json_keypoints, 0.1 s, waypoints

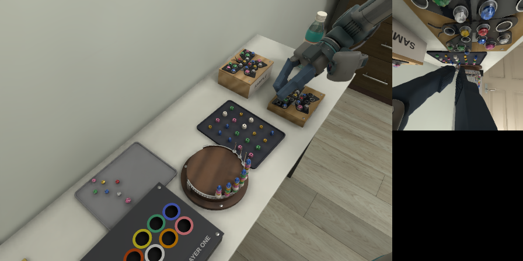R 405 -417 77, 49 71 -50, -76 63 16, 7. Base. Camera 410 145 565, 25 -58 -78, -92 -39 0
{"arm": {"points": [347.3, -502.8, 137.2, 415.8, -425.5, 74.6, 395.2, -408.5, 78.9]}, "base": [0.0, 0.0, 0.000]}

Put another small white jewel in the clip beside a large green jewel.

{"arm": {"points": [317.9, -535.2, 129.4, 387.1, -458.5, 66.6, 365.7, -440.8, 71.1]}, "base": [-0.3, -0.9, 0.000]}
